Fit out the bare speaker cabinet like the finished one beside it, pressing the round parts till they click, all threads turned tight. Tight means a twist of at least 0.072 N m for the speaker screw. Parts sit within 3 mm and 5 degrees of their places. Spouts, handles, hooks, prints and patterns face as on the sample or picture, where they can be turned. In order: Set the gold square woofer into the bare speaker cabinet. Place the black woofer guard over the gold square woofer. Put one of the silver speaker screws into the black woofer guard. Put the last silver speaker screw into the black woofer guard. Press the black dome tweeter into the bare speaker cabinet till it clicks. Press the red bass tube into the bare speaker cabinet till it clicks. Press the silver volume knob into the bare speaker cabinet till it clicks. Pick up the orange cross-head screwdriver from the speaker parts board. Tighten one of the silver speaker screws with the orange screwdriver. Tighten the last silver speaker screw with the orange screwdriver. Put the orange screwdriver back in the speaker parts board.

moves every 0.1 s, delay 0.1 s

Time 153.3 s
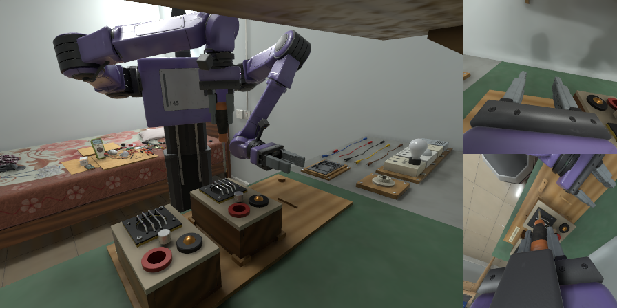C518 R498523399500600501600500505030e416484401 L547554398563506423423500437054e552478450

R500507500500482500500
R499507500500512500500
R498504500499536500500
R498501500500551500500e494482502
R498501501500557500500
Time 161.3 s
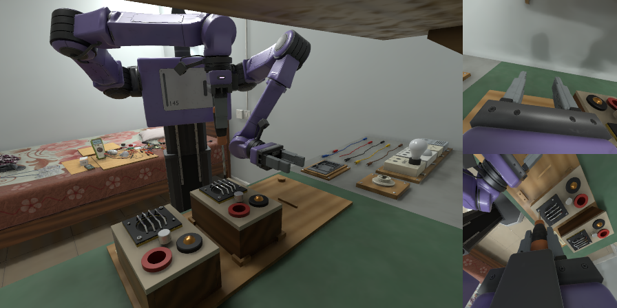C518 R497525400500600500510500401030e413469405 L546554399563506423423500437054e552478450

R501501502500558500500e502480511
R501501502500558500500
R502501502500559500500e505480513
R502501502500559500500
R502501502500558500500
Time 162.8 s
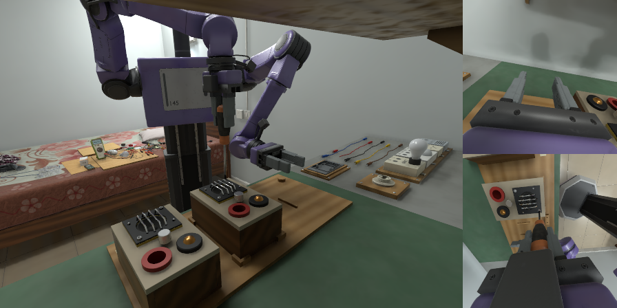C518 R499525400501600500437500578030e423444427 L547554398563506423423500437054e552478450

R501501499500540500500
hold
R500500500500507500500
hold
hold
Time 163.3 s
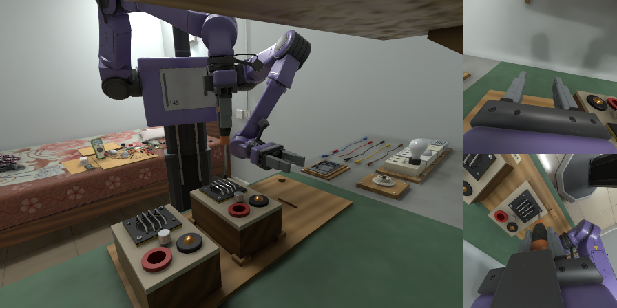C518 R499525400501600500476500597030e429440435 L547554399563506423423500437054e552478450

hold
R500497501
R500493501500496500500
R500493501500481500500
R499495501500463500500
R498499502500449500500e487508480
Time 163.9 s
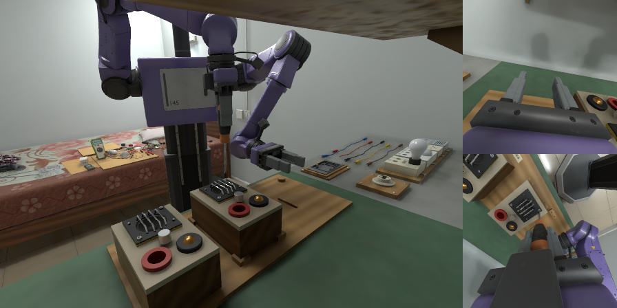C518 R499524400500600500470500595030e428440435 L547554398563506423423500437054e552477450

R498500502500443500500
R498500501500442500500
R498499501500442500500e486514476
R498499501500442500500
R498499501500442500500
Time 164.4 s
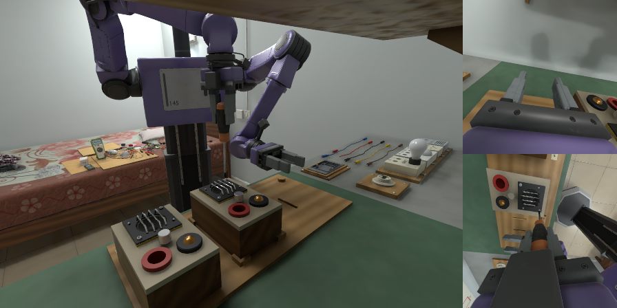C518 R498524401500600500408500538030e421445424 L547554398563506423423500437054e552478450

R497500500500442500500e488518477
R497500499500442500500
R497500499500442500500
R498500499500442500500e491521480
R498500499500442500500
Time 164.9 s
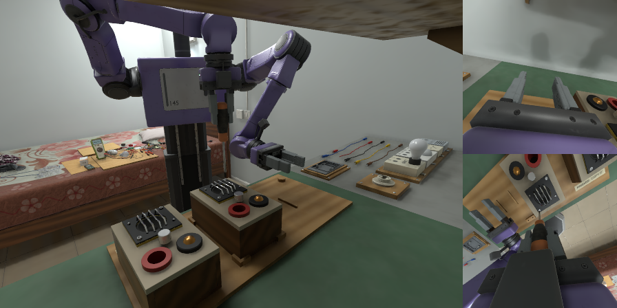C518 R497524401500600500410500455030e416453416 L547554398563506423423500437054e552477450

R499500498500442500500
R499500498500442500500e494523484
R499500498500442500500
R499500498500442500500e496525485
R500500497500442500500
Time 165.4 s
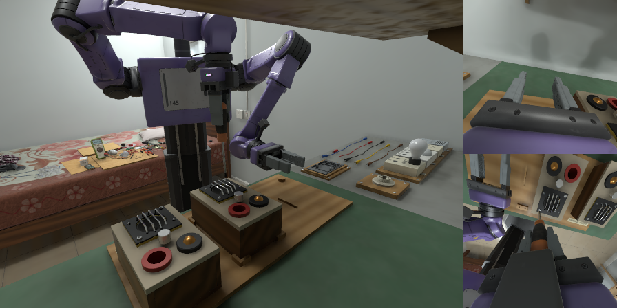C518 R497524400500600500467500406030e414460410 L547554398563506423422500437054e552478450

R501500498500442500500e499525488
R501500498500442500500
R501500498500442500500
R502499498500442500500e502524491
R502499499500442499500
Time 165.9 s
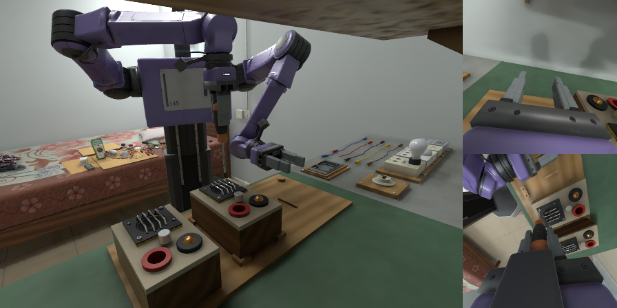C518 R497524399500600500549500413030e413470405 L547554398563506423423500437054e552478450

R502500499500442499500
R502500499500442500500e504525494
R502500500500441500500
R503500501500441500500
R503501501500445500500e505524497
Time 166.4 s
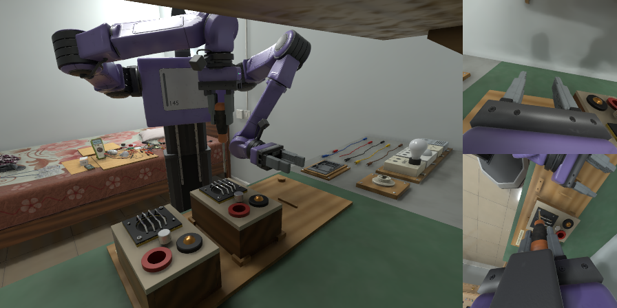C518 R498524399500600501599500488030e415482402 L547554398563506423423500437054e552478450

R502504500500461500500
R500507500500482500500
R499506500500512500500
R498503500499536500500
R498501501500551500500e494481502
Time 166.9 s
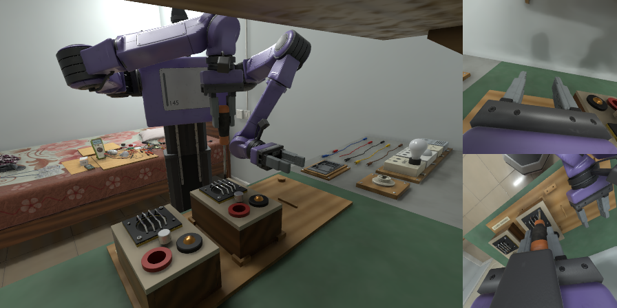C518 R498525398500600500597500526030e416487401 L547554398563506423423500437054e552477450

R498501501500556500500
R498501501501557500500
R498501501501558500500e495478505
R498501501501558500500
R498501502501558500500e497480506
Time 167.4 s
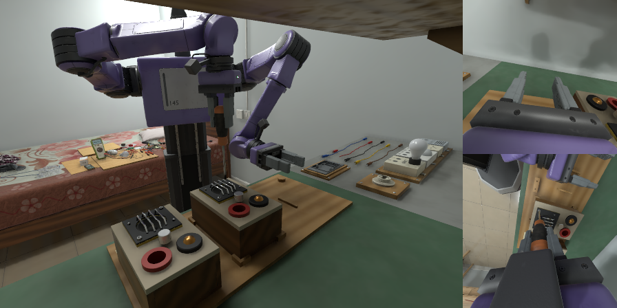C518 R497525399500600500582500443030e414476403 L546554398563506423423500437054e552478450

R499501502501558500500
R499501502501558500500e499478508
R500501502501558500500
R500501503500558500500e501479510
R501501503500558500500
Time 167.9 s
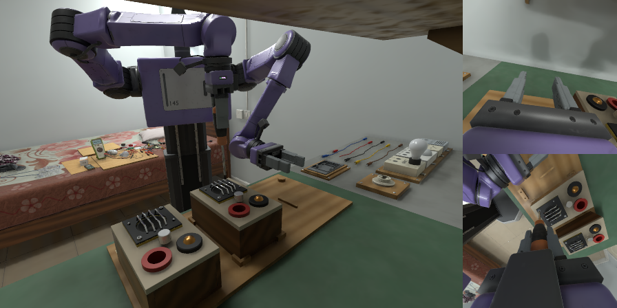C518 R497525399500600500519500402030e413468406 L546554399563506423423500437054e552478450

R501501503500558500500
R501501502501558500500e504479513
R501501502501558500500
R502501502501558500500e506481514
R502501502500558500500
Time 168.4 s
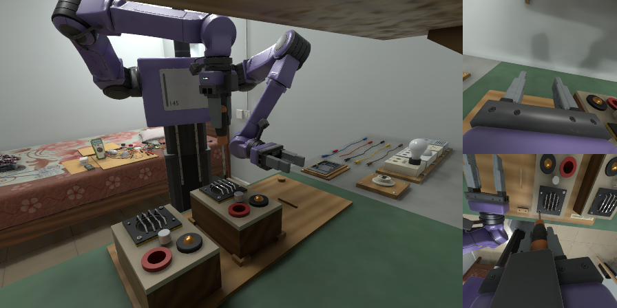C518 R497525400500600500433500426030e415456413 L547554399563506423423500437054e552478450

R502501502500558500500e509481517
R503501501500558500500
R503501501500558500500
R503501500501558500500e511483520
R503501500500558500500
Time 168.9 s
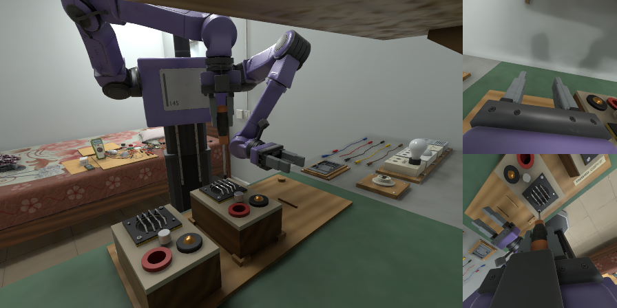C518 R498526401500600500400500501030e420448421 L546554399563506423423500437054e552478450

R502501499500559500500e512486520
R502501499500559500500
R502501499500557500500
R501501499500541501500
R501501500500523501500
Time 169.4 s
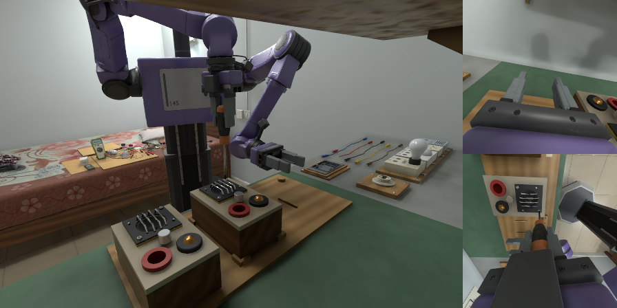C518 R499526401501600500432500574030e425442429 L547554399563506423423500437054e552478450

hold
hold
hold
R499501500500497500500e498502495
R499500500500493500500
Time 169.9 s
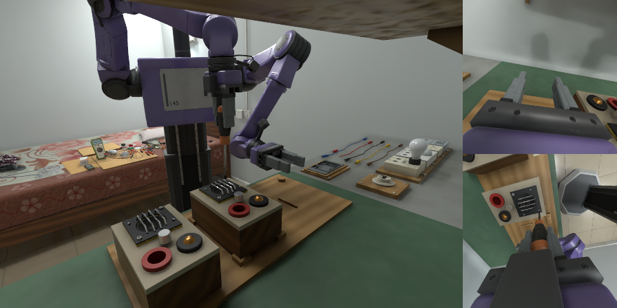C518 R499526401500600500441500581030e426442430 L547554399563506423423500437054e552478450

R499498500500492500500
R500495500
R500493500
R500490499
R500486496500498500500
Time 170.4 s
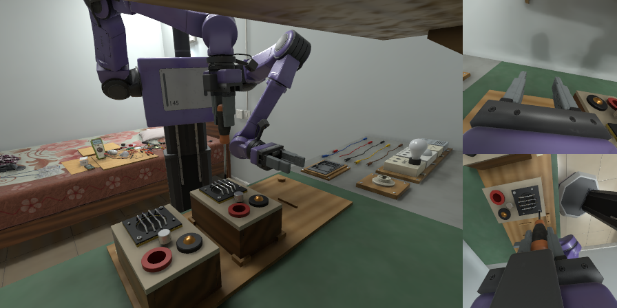C518 R499525400500600500436500577030e425442429 L547554398563506423423500437054e552478450

R500481489500497500500
R501481478500495500500
R501484468500494500500
R501490461500494500500e505516484
R501495458500494500500e506519482 L499499499
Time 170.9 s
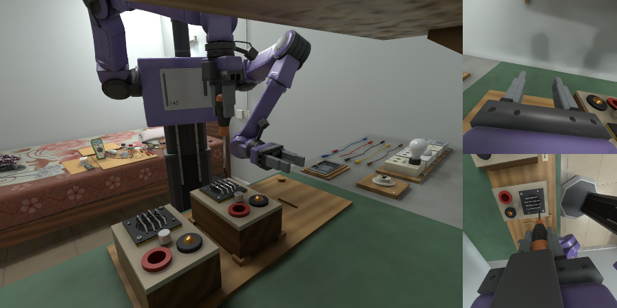C518 R499518395500600500432500573030e424443428 L547554399563506423423500437054e552477450

R502500458500494500500e508522482 L497491498
R501503459499494500500e510523483 L491480496
R501507464499495500500 L481468492
R501508470499495500500 L469460489e491477504
R500506481 L458458486e485480500
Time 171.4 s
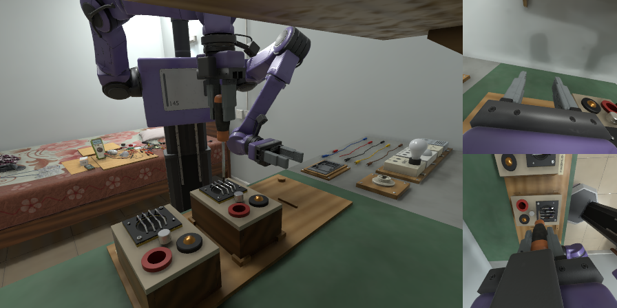C518 R499518376500600501426500567030e428454419 L543547397563506423423500437054e551472452

R500503491 L451461485e478486495
L446467485e472490491
L442472484e467494488
L441477483e463497486
L440480481e460501486
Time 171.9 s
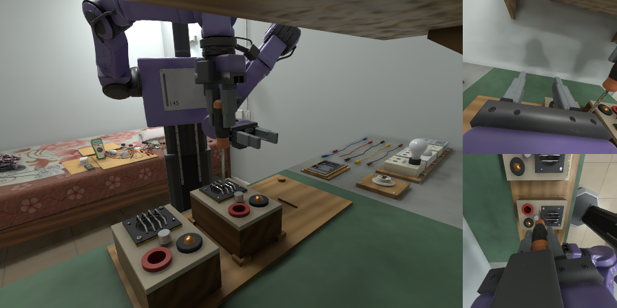C518 R499519372500600500424500565030e429456418 L521532391563506423423500437054e539467449

L440484477e460505486
L443487474e462511486
L457491468e474516488
L474495465e486519490
L494498468e500517494
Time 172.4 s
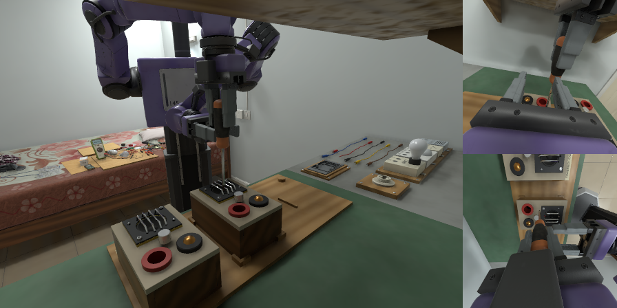C518 R499519372500600500424500565030e429455418 L499526383564506423423500436054e526470445

L507500474e508512497
L514501480e511508499
L515501484e511505500
L510501490
hold
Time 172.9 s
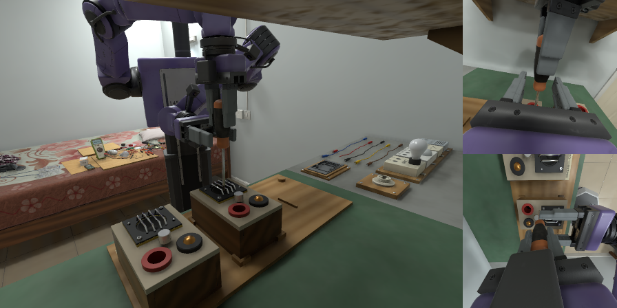C518 R499519372500600500424500565030e429455418 L500526371563506423423500437054e528475443

hold
L501500500
hold
L500500500500500500460
L500500500500500500460
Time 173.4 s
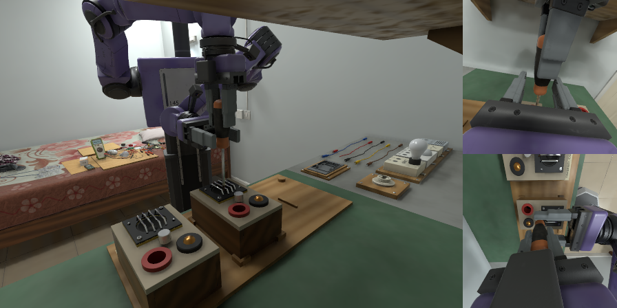C518 R499519372500600500424500565030e429455418 L501526370563506423423500437048e529475443

L500500500500500500460
L500500500500500500490
L500500500500500500490
L500500501500500500490
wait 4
R499500499500500500524
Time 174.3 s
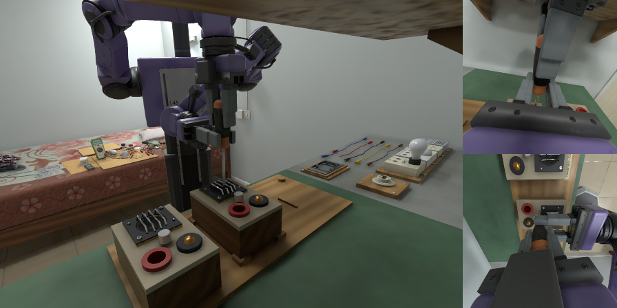C518 R499519373501600501424500565030e429455418 L501526370563506423422500437029e528475443

hold
L500499500
hold
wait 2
R493500492
R485500482
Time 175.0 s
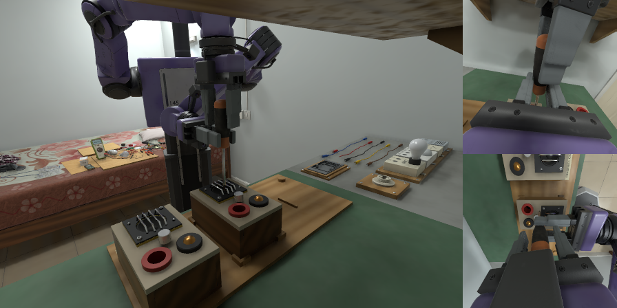C518 R499519372501600501424500565054e429456418 L501526370563506423422500437029e529475443

R472500470 L500500500
R461500464 L501500500500499501500
R448500467e465497488 L509497503500497505500
R439500475e454491491 L518494507500493509500
R433499486e445486496 L529493512501490514500
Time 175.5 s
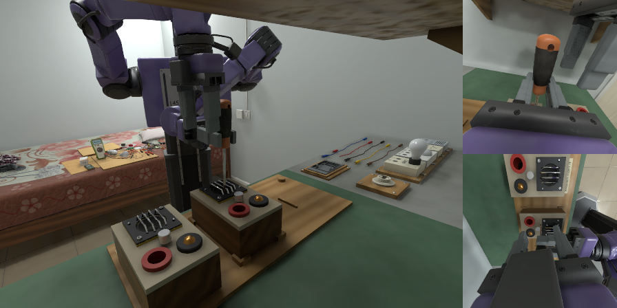C518 R484520361501600501424500565054e418455414 L502526370564508424424497436029e531474444

R434499493e444484501 L537495515501487517500
R443499499e451487503 L542499517501485519500
R457500501e463492504 L543503517501485519500
R475500501500500501500 L543506516502485520500
L543509516502485520500e534499517
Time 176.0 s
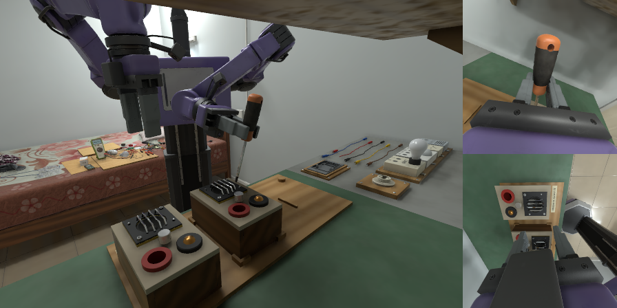C518 R460519359501600500424501565054e398450416 L518525376573527437440482422029e544471449

L542510516501485520500e534501518
L541512517501485520500e534503519
L540515517501485519500e533505520
L539517516502485519500e532507521
L537520516502485519500e531510521
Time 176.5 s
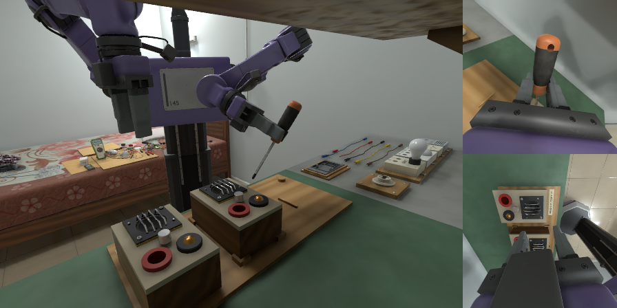C518 R458519359500600500424500565054e398450416 L536530382573550454465470411029e559472456

L536521515502485520500e530512522
L535524515501485520500e528514521
L533526515501485520500e526515521
L531529514501485519500e524515521
L529530513501486519500e521517519
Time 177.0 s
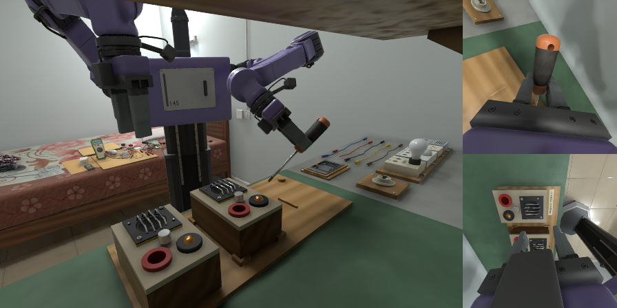C518 R458519359500600500424500565054e398450416 L550539387565570470492468406029e569476463

L526533512502486519500e519519518
L523535511501486520500e517520517
L520538510501485520500e514521514
L518539509501485520500e512522512
L514540508501485519500
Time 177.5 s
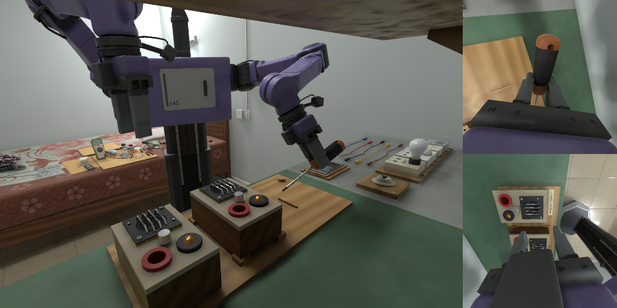C518 R458519359500600500424500565054e398450416 L561553392547587485521472406029e577484470

L512542507501486519500
L508543506501486520500
L506543505501486520500
L503542504501485520500e503523503
L501541503501486518500e501525502
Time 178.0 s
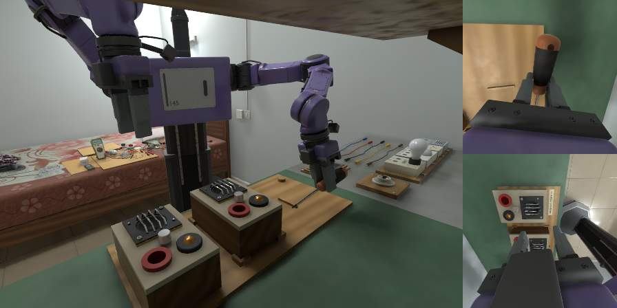C518 R458519359500600500424500565054e398450416 L566573395520598496549487414029e580495473

L499536502501488516500
L498529501500490513500
L498519501500494508500
L499511501500497504500
L499505500
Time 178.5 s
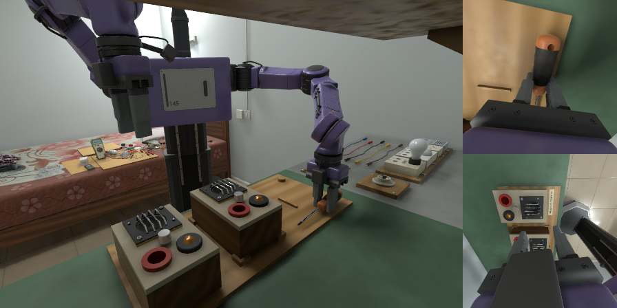C518 R459519359500600500424500565054e398450416 L566586395500600500563500422029e580502473

L500503500
L500502500
hold
hold
hold
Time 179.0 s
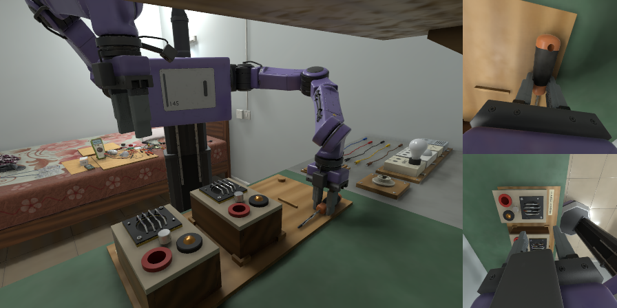C518 R458519359500600500424500565054e398450416 L566588395500600500563500422029e580502473

L499500500500500500517
hold
hold
hold
hold
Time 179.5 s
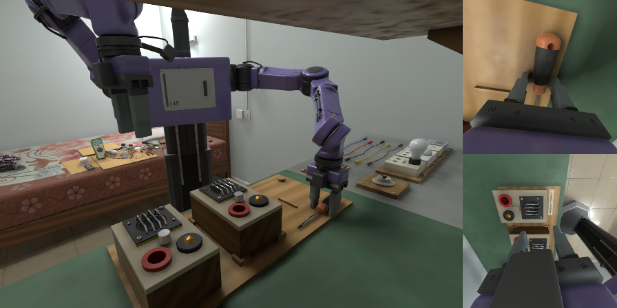C518 R458519359500600500424500565054e398450416 L566588395500600500563500422046e579502473

hold
L499489502
L497478504
L492463510
L486456517e511480521
L483460520
L484470519
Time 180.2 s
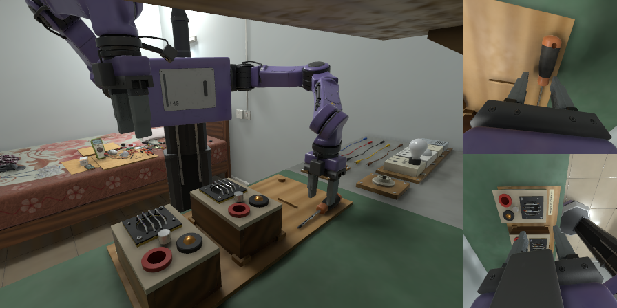C518 R458519359500600500424500565054e398450416 L563576399500600499563500422046e583496479

L489484512
hold
hold
L500500501
hold
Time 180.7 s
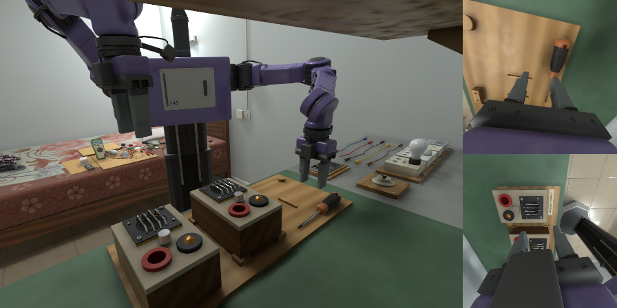C518 R458519359500600500424500565054e398450416 L560570403500600500563500422046e584494481

hold
hold
hold
hold
hold
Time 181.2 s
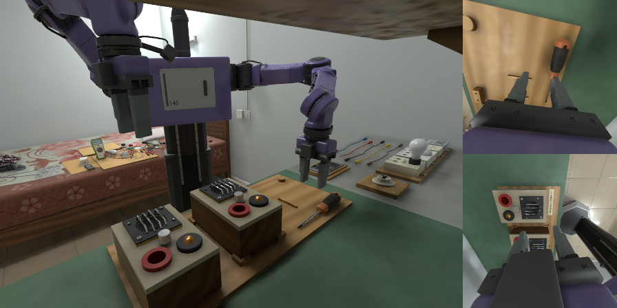C518 R458519359500600500424500565054e398450416 L560570403500600500563500422046e584494481

hold
hold
hold
hold
hold
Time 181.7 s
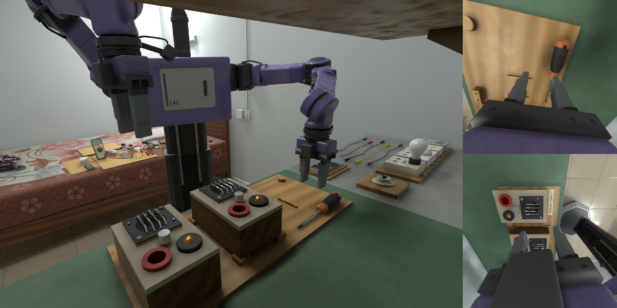C518 R458519359500600500424500565054e398450416 L560570403500600500563500422046e584494481

done
